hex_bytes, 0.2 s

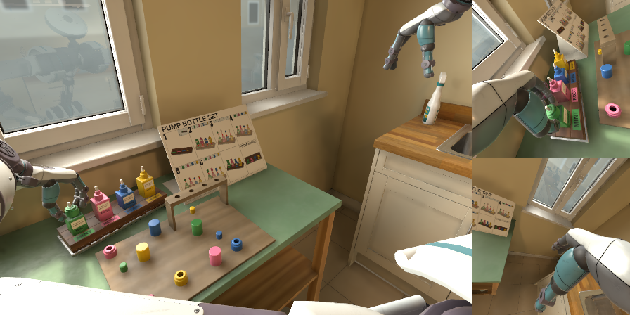R 499 136 815, 0 100 0, -24 0 97, 119, tips 21 -14 152, 30 130 154, 6 130 155. L -490 484 623, -1 100 3, -28 3 -96, 43, tips 22 -26 153, 33 -90 155, 8 -89 155. Base. Camera 1455, -1 46 89, 100 2 0

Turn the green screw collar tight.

8008008008008008000008008008008008008008008008008077FD8068007F14F5A1D8007F2802809816800800800800800800800
